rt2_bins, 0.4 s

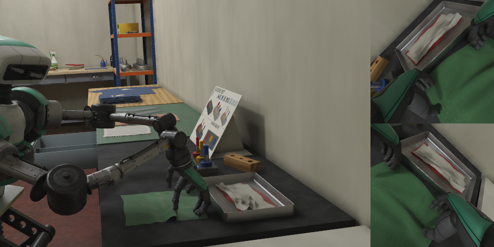R 618 -82 25, -32 -3 -95, 91 27 -32, 50, tips 15 14 124, 21 79 126, 5 79 125, -13 80 122, -28 82 110. L 599 113 25, -31 -6 -95, -95 -1 31, 50, tips 15 -15 124, 20 -80 126, 4 -79 125, -12 -80 121, -28 -82 109. Base. Camera 599 -1369 526, 2 98 -19, 100 -3 -5

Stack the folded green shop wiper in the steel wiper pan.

0 113 126 147 132 92 126 121 128 128 128 128 127 128 128 127 128 128 128 128 128 128 128 112 126 147 134 94 129 121 128 128 128 129 129 128 128 129 128 128 128 128 128 128 128 128 128 128
